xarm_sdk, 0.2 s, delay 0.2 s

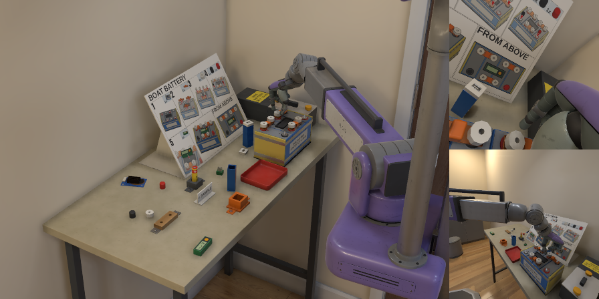R 559 -532 139, -1 -1 -100, 89 -46 0, 12, tips 15 26 122, 15 70 123, 6 37 87, -9 31 78, -18 33 70. Base. Camera -220 1504 1245, 37 -78 -50, -90 -44 0
arm.set_servo_cartesian([558.7, -532.1, 139.3, -179.8, 0.5, 62.4])
arm.set_gripper_position(112)
arm.move_thumb(15.1, 25.9, 122.1)
arm.move_index(15.1, 69.8, 123.0)
arm.move_middle(5.8, 36.6, 87.0)
arm.move_ring(-8.6, 31.5, 78.2)
arm.move_little(-18.5, 32.6, 70.3)
base.move(0.0, 0.0, 0.0)

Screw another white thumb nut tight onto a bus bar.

arm.set_servo_cartesian([558.5, -532.9, 139.2, -180.1, 0.1, 113.6])
arm.set_gripper_position(113)
arm.move_thumb(15.2, 25.7, 122.1)
arm.move_middle(5.8, 36.7, 87.2)
arm.move_ring(-8.6, 31.4, 77.8)
arm.move_little(-18.3, 32.8, 70.8)
